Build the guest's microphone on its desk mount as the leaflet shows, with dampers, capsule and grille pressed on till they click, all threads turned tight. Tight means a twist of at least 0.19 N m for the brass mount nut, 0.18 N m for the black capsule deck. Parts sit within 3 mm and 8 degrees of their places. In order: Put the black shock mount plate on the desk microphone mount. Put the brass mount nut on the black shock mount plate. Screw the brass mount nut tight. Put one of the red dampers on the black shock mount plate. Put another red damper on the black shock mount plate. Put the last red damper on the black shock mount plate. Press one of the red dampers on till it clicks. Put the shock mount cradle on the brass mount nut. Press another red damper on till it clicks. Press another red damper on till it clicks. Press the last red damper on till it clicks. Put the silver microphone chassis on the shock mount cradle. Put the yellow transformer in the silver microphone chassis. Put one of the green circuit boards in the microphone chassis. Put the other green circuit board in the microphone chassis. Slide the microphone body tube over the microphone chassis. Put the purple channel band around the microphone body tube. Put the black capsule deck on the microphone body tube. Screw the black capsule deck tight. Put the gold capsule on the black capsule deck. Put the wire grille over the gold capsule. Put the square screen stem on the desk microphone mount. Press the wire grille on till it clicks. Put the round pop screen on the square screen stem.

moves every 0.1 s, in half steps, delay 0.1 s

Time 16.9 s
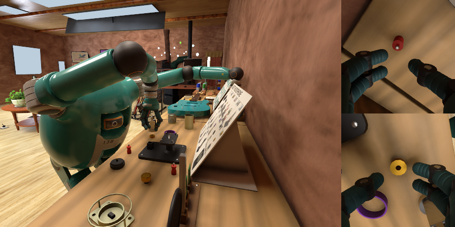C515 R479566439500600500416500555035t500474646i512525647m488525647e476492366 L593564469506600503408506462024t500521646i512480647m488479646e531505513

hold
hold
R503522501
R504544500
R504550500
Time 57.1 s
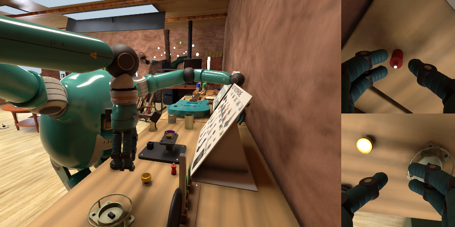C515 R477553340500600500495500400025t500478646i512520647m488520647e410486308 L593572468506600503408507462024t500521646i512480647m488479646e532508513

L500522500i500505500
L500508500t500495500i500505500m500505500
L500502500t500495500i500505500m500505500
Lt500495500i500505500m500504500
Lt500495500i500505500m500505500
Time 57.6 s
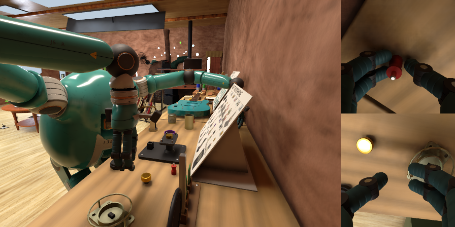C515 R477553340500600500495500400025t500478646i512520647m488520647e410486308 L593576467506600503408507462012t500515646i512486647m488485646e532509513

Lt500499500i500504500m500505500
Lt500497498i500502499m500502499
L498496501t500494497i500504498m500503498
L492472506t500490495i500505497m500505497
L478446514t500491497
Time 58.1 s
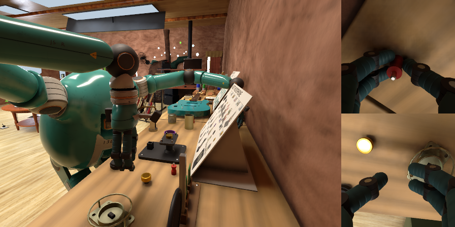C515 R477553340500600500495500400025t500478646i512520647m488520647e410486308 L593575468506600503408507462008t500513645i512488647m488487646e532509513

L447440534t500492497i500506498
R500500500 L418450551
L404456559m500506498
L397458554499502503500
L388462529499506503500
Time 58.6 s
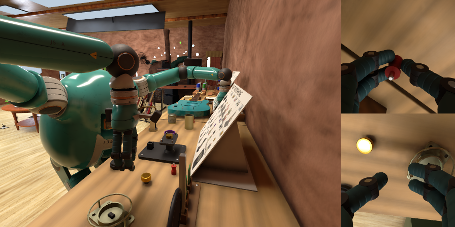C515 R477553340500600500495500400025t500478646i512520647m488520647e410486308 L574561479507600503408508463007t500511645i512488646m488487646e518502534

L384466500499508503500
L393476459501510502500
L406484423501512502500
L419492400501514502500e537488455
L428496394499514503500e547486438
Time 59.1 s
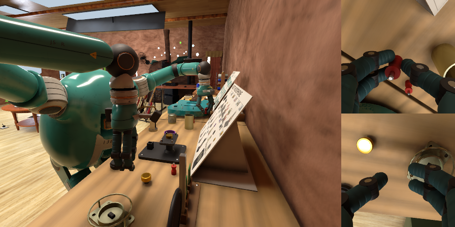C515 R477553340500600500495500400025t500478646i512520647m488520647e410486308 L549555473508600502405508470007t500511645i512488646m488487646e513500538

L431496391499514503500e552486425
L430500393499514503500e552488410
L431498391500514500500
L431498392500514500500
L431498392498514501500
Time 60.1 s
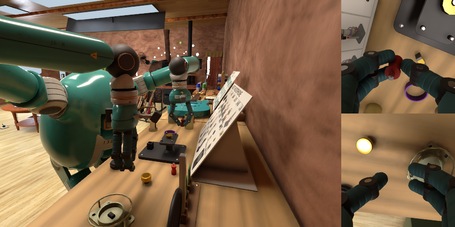C515 R477553339500600500495500400025t500478646i512520647m488520647e410486308 L513554415507600501400507496007t500511645i512488646m488487646e533493485

L479498466498504501500
hold
hold
hold
hold
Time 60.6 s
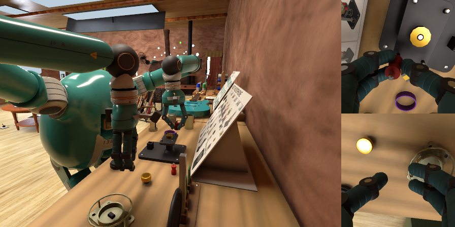C515 R477553340500600500495500400025t500478646i512520647m488520647e410486308 L507553407507600500400507499007t500511645i512488646m488487646e533492475

L498510501499496492500
L494518502498492486500
L494518502499494487500
L498516501
L500516500
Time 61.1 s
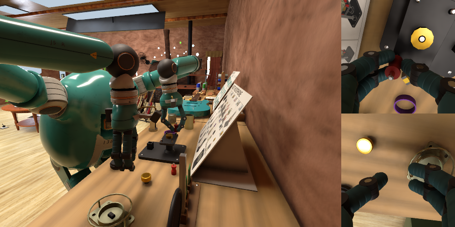C515 R477553339500600500495500400025t500478646i512520647m488520647e410486308 L507556407514599500401514496007t500511645i512488646m488487646e532492473

L500516500
hold
hold
L500500500
hold
R503502503 Lt500495499i500505498m500505499
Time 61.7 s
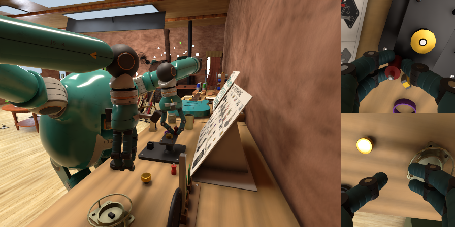C515 R477553340500600500495500400025t500478646i512520647m488520647e410486308 L507559407514599500401514496007t500511645i512488646m488487646e533494472

R524508520498492501500 Lt500498499i500502499m500502499
R547518543496484500500 Lt500501500i500499500m500499500
R568526562495478498500 Lt500502500i500498500m500498500
R579530572495476498500e606488539 L500496500t500503500i500497500m500497500
R582532573496474500500e610494548 L500470500t500504500i500496500m500496500
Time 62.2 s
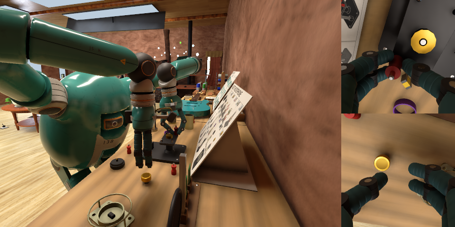C515 R491558352501600497510496401025t500478646i512520647m488520647e429484314 L507559407514599500401514496011t500514645i512486647m488485646e533493472

R579532570495474498500e603502551 L502442504t500505500i500495500m500495500
R565526559495478498500 L511438521501500502500t500505500m500497500
R548518545497484499500 L524448544500500504500t500504500i500496500m500498500
R526510524 L538478577501500506500t500503500m500498500
R508502508499498498500 L550502600500500509500e500514624
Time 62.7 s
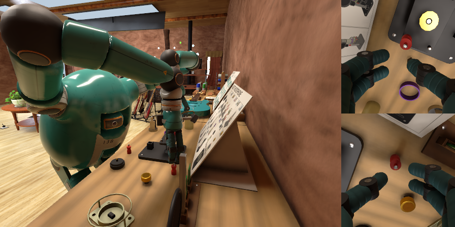C515 R505564366501600493526493404025t500478646i512520647m488520647e448485325 L511546416512599500401512496023t500520645i512480647m488481646e532489485

L555518611500500511500e490522637
L555518611500500511500e479526631
L557518611501500508500e468526627
L555516607501500508500
L544514590501500506500
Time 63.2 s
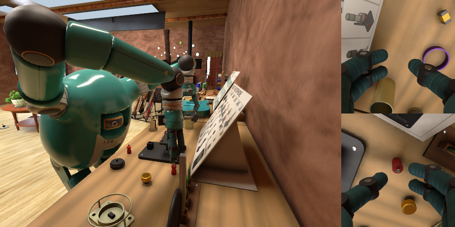C515 R506564366502600493526493404025t500478646i512520647m488520647e448485325 L525551446503600500400503496024t500521645i512480647m488479646e525496520

L531510567501500506500
L517506534
L507502510
hold
hold
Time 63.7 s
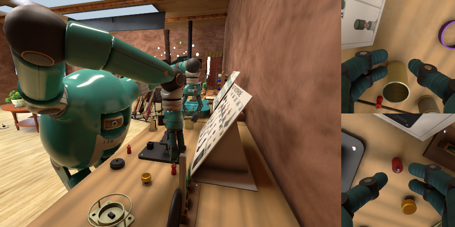C515 R505564366502600493526493404025t500478646i512520647m488520647e448485325 L529552455500600500400500496024t500521645i512480647m488479646e520498529

R501524502
R503550501
R500560500
R500550500t500505500i500496500m500495500
R500530500t500506500i500495500e508508503
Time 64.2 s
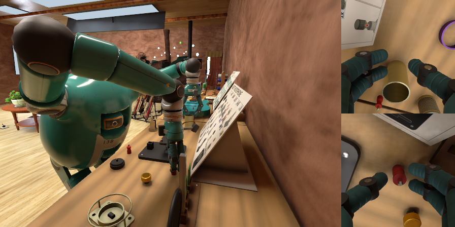C515 R506573366502600493526493404025t500478646i512520647m488520647e450489325 L529552455500600500400500496024t500521645i512480647m488479646e520498529

R500512500t500506500i500495500m500494500
R500502500500500500500t500506500i500495500m500494500
Rt500506500i500495500m500494500
Ri500495500m500495500
Rt500502499i500499500m500498499
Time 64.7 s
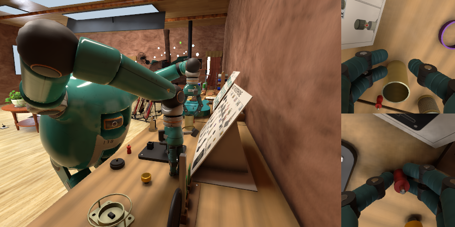C515 R506576366502600493526493404010t500487646i512513647m488513647e451490325 L529552455500600500400500496024t500521645i512480647m488479646e520498529

Rt500505497i500498498m500496497
R500498500t500508496i500496498m500493497
R501472502t500509496i500495498m500493497
R500444504
R495430513i500495498m500493497
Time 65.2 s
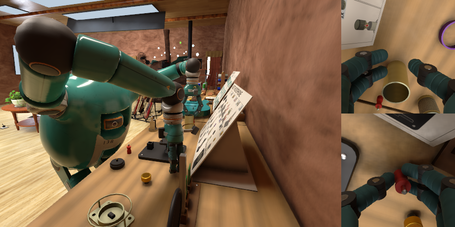C515 R506572366502600493526493404007t500488645i512512646m488512646e451489325 L529552455500600500400500496024t500521645i512480647m488479646e520498529

R490428526500498500500t500507497
R481434547
R472444567500496500500e501460528
R466464578e509462535
R466480582501496502500
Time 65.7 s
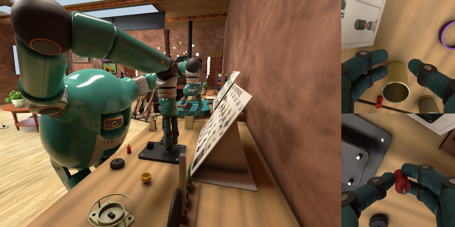C515 R500555380503600493528492404007t500488645i512512646m488512646e448478331 L529552455500600500400500496024t500521645i512480647m488479646e520498529

R471492569501496502500
R480496550500496500500
R488498527
hold
hold
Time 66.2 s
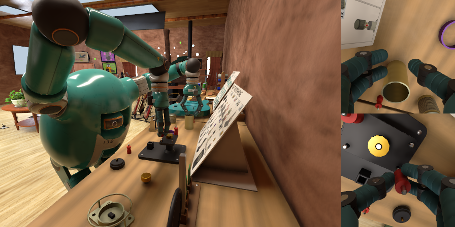C515 R494553391503600493531492405007t500488645i512512646m488512646e451475336 L529552455500600500400500496024t500521645i512480647m488479646e520498529

hold
R501510502499500498500
R500518504497500497500
R499518503
R500516500
R500516500
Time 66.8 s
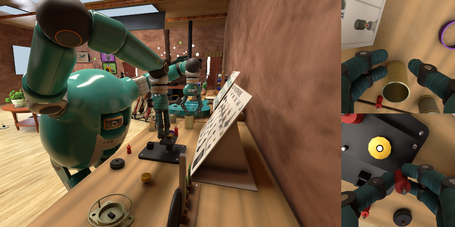C515 R494556392504600491531491405007t500488645i512512646m488512646e453476337 L529552455500600500400500496024t500521645i512480647m488479646e520498529

R500514500
R502508499
hold
R500500500
hold
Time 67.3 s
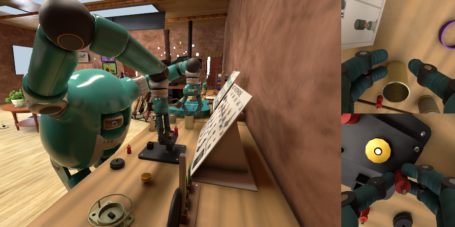C515 R495559391504600491531491405007t500488645i512512646m488512646e454477337 L529552455500600500400500496024t500521645i512480647m488479646e520498529

Rt500505498i500497499m500495498 L500498500
Rt500502500i500499500m500498500 L500486500
Rt500499500i500501500m500501500 L502472499
Rt500498500i500502500m500502500 L500470500
R500496500t500497500i500503500m500503500 L500476500
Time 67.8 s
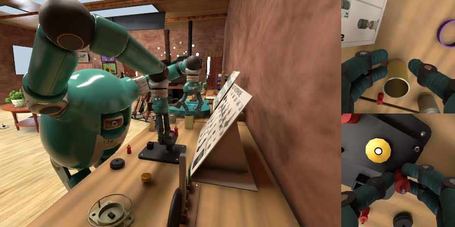C515 R495559391504600492531491405010t500487645i512513646m488514647e454477337 L529548455500600500400500496024t500521645i512480647m488479646e520497528

R500478500t500496500i500505500m500504500 L500486500
R500456500t500495500i500506500m500505500e484478503
R500442500t500496500i500503500m500503500e482480499
R500442500503500501500t500497500i500502500m500502500e488500488
R502450499511500504500
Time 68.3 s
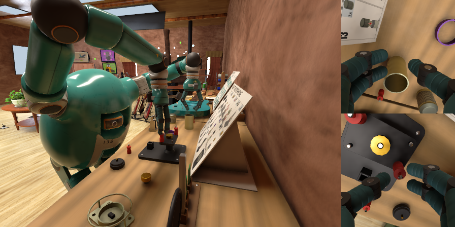C515 R494549391504600492531491405020t500481645i512518646m488518647e451474337 L529546455500600500400500496024t500521645i512480647m488479646e520496528

R503462497517500508500t500499500
R501480497511500506500
hold
hold
hold
R500500500
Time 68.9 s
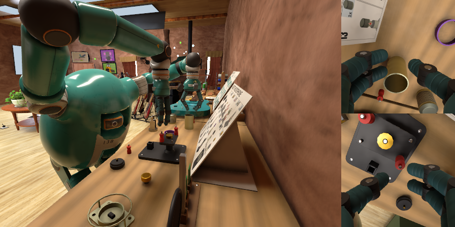C515 R495543391500600500531500405022t500480645i512519646m488519647e449476333 L529546455500600500400500496024t500521645i512480647m488479646e520497528

hold
B499499502
B495494509
B489486518
B484478526
B481472533
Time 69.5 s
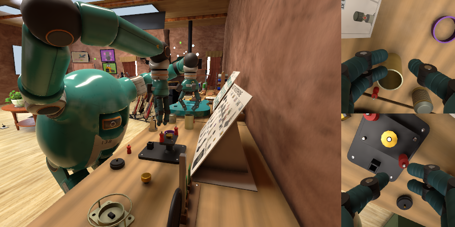C515 R491543393500600500535500406022t500480645i512519646m488519647e448476332 L523546458500600500400500491024t500521645i512480647m488479646e510497531

B478468539
B477466542
B476466542
B477468540
B479471536
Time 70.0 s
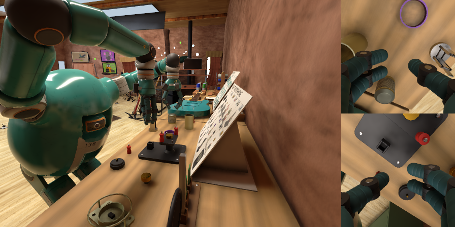C515 R480543395500600500548500412022t500480645i512519646m488519647e446476330 L503546464500600500403500478024t500521645i512480647m488479646e484497534

B483475530
B488481523
B493489514
hold
hold
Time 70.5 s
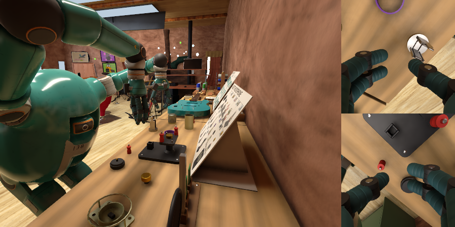C515 R473543396500600500555500417022t500480645i512519646m488519647e445476327 L489546466500600500405500469024t500521645i512480647m488479646e461497535

hold
hold
hold
R483524505499484498500t500498500i500502500m500502500 L525506517
R468552512498466496500 L555512535501502497500
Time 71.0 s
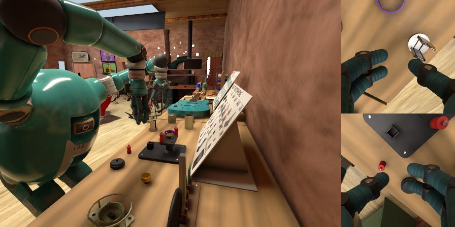C515 R473543396500600500556500417022t500480645i512519646m488519647e445476327 L490546467500600500405500469024t500521645i512480647m488479646e462497535

R453574518496452495500 L578518549
R447580519495446493500 L587520554500502496500
R454570515496452495500 L591522559502504495500
R465552511497466497500e516512517 L594522560502504495500
R481528506497482499500 L593520558502504495500
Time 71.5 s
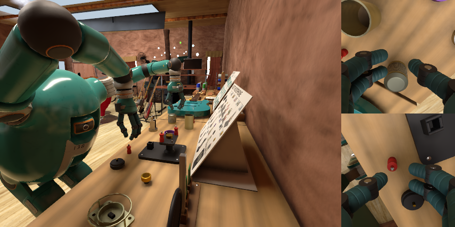C515 R461563400506600497586493449026t500478645i512521646m488521647e450482331 L514552482503600500404503472024t500521645i512480647m488479646e462500536

L593520558
L589526555502502495500
L581532552502502495500e524508481
L556542534
L530546518501502497500
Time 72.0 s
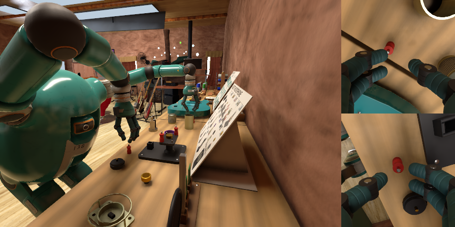C515 R460564400506600497587493452026t500478645i512521646m488521647e451482331 L536559496505600501404506474024t500521645i512480647m488479646e468503532

L509532505
L503510501
hold
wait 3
R503500501
hold
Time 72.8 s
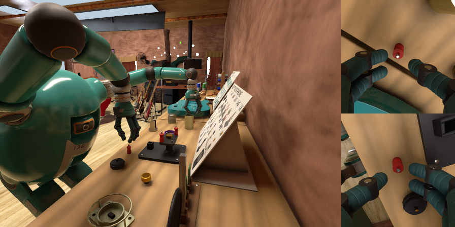C515 R460563400506600497587493452026t500478645i512521646m488521647e451482331 L537564497506600501403506475024t500521645i512480647m488479646e468505532

hold
hold
R497526499
R497550499
R499558498
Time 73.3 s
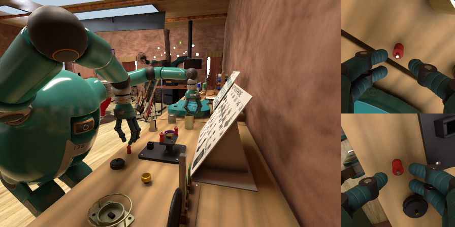C515 R460567400506600496587493451026t500478645i512521646m488521647e451483332 L537563497506600501404506475024t500521645i512480647m488479646e468504532

R500550500t500504500i500497500m500496500
R500532500t500505500i500496500m500495500
R500514500t500505500m500495500
Rt500505500i500496500m500495500
Rt500505500i500496500m500495500
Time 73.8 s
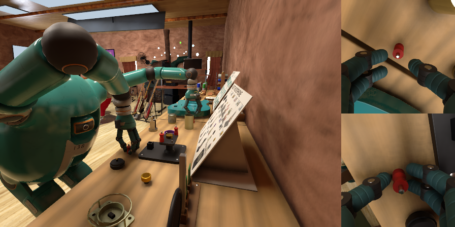C515 R460576400506600497587493452017t500483645i512517646m488516647e455489333 L537563497506600501404506475024t500521645i512480647m488479646e468505532

Rt500505500i500496500m500495500
Rt500504500i500496500m500495500
Rt500500499i500496501m500499500
R500496500t500501499i500501500m500498499
R504472500500498500500t500505498i500499499m500496498
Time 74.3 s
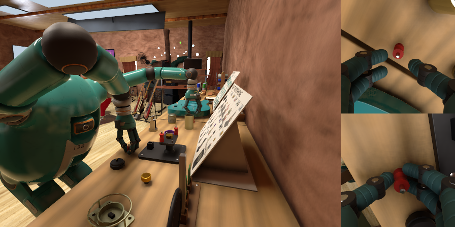C515 R460576400506600497587493451010t500486645i512513647m488512647e455489333 L537563497506600501404506475024t500521645i512480647m488479646e468505532

R512446497500492500500t500509497i500497498m500494498
R529428492501478502500t500510496i500494497m500493497e473468479
R548420486501466502500m500492497
R562414482501458502500t500508497i500494498 L500500500
R569414479500452500500t500506498i500495499m500493498
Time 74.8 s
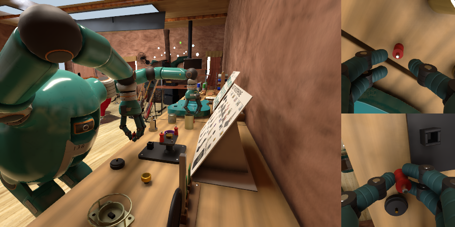C515 R468559398506600498595494468007t500489645i512513646m488512647e450483329 L537563497506600501403506475024t500521645i512480647m488479646e468505532

R577420475500444500500t500505498i500496499m500494498
R585430474500438500500m500495498
R596454471500430500500e510514502
R602478469499426498500t500507497i500495498m500494497e517520510
R592512471499432498500t500508497m500493497
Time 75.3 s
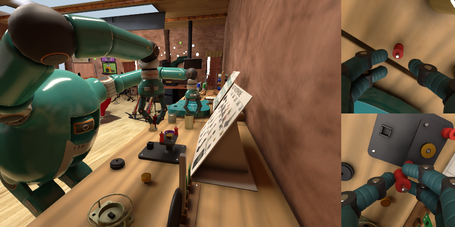C515 R490542392505600502597494523007t500488645i512513646m488512647e449485325 L537563497506600501404506475024t500521645i512480647m488479646e468505532

R573542477499446498500i500494498
R542558486499466498500m500493498
R517556495t500506497i500495498m500494498
R504536500501496497500t500506498i500496499
Rt500505498i500497499m500495498
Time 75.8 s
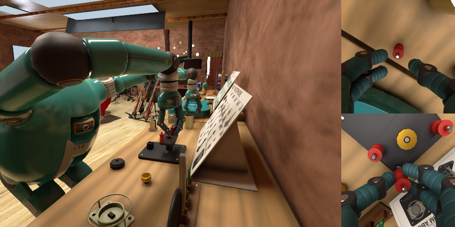C515 R504553388505600504584493554007t500488645i512513646m488512647e454495326 L537564497506600501403506475024t500521645i512480647m488479646e468505532

R500500500
hold
R500502500 L500504500
R499508498507500501500 L499518498
R497514497514500503500 L497532499
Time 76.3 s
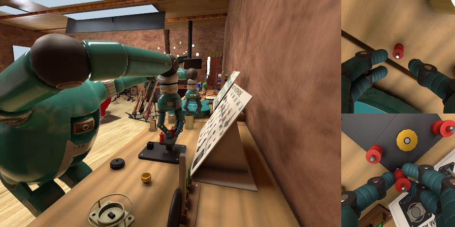C515 R504554388505600506584492554007t500488645i512513646m488512647e454496325 L537565497506600501404506475024t500521645i512480647m488479646e468505532

R498516496512500503500 L497540499502502499500
R499516498 L500540500
R499514503 L500538500500500500500
R499514503 L500534500t500496500i500504500m500504500
R500510500 L500522500t500495500i500505500m500505500
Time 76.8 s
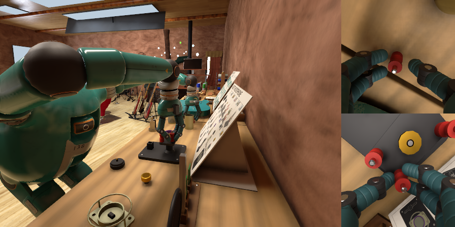C515 R503558388504599512584490554007t500488645i512513646m488512647e454499323 L537574496506600502403507475024t500521645i512480647m488479646e469507532

Lt500495500i500505500
L500502500t500495500i500505500m500505500
Lt500495500i500505500m500505500
Lt500495500i500505500m500505500
Li500504500m500505500
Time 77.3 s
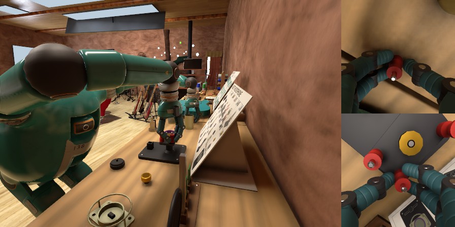C515 R503559388504599512584490554007t500488645i512513646m488512647e454500323 L537576496506600502403507475009t500514646i512487647m488487647e469508532

Lt500497499i500502499m500502499
L500500500t500494497i500504498m500504498
Lt500492496i500506497m500505497
hold
Lt500492497i500507498m500507498
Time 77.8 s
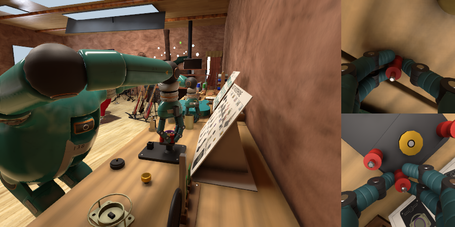C515 R503559388504599512584490554007t500488645i512513646m488512647e454500323 L537576496506600502403507475006t500512645i512488646m488488646e469508532

hold
Rt500504499m500496499 L497496499
Rt500501500i500499500m500499500 L492472497500498500500
Rt500499500i500501500m500501500 L481448491500496500500
Rt500498500i500502500m500502500 L451444478500490500500
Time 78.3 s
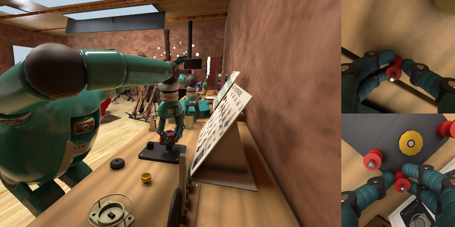C515 R503559388504599512584490554009t500487646i512513646m488512647e454500323 L535571495507600502404507474006t500512645i512489647m488488646e468506533

R500496500t500497500i500504500m500503500 L423450464498484501500
R500472500t500496500i500505500m500504500e494480502 L406456454498480501500
R499446498500498500500t500495500i500506500m500506500 L403458448499478503500
R491436484498496501500t500496500i500503500m500504500 L407464438499476503500
R480446463497494499500t500496500m500503500 L418468422499474503500e508482488
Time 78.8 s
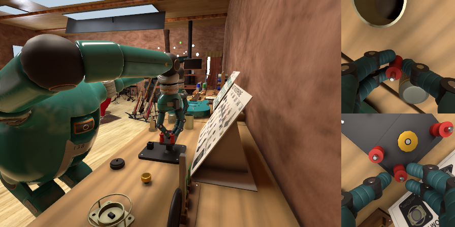C515 R503549386504599511583491555020t500482646i512519646m488518647e452495323 L512559483506600503410507457006t500512645i512489647m488488646e460502538

R464470433497488499500t500489500i500509500m500510500 L435474406501472502500
R450496410496484500500t500482500i500517500m500518500 L451480393501470502500
R445516399494482502500t500476500i500524500m500525500 L468490385499470503500
R445522398494482502500t500473499i500527500m500527499e429508426 L481496382499470503500e571490412
R444526400494482502500t500474499i500527500m500527499e425508432 L489496380500470500500e567488403
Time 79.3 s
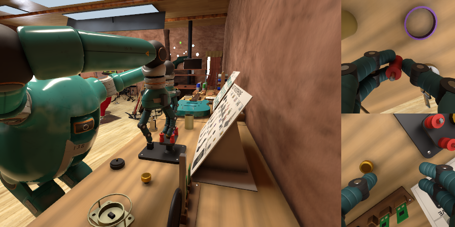C515 R492548366503600508576492565060t500461646i512537647m488538647e441494308 L501555458505600504423506437006t500512645i512489647m488488646e470499527

R444528400494482501500e423512438 L489496380500472500500e559490396
R444532400494482501500e421516443 L489498380500472500500e551492393
R444532402494482502500e417516449 L490498382500472500500e543492388
R445532404494482502500m500501500e415514456 L491498384499472498500e532492388
R447530408494484502500 L492498390499474498500e521492393
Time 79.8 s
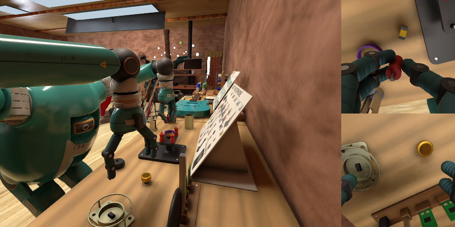C515 R478556339502600503564496577103t500440645i512560647m488560646e420498292 L498554426503600506442507419006t500512645i512489647m488488646e486496499

R458522422496486502500 L491496410499478498500
R469518444498490501500 L494498435500484500500
R483510470498494501500 L498500466
L500502489
hold
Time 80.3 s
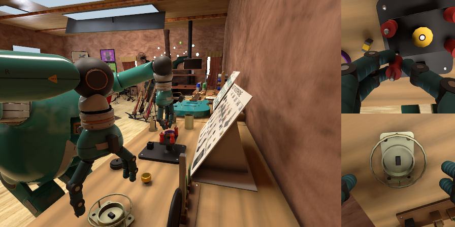C515 R469560323501600501556499583104t500439645i512560647m488560646e404500285 L497553408503600507454507411006t500512645i512489647m488488646e490495478

hold
hold
L500500500500498500500
L500504500502500499500
L502512499506502499500
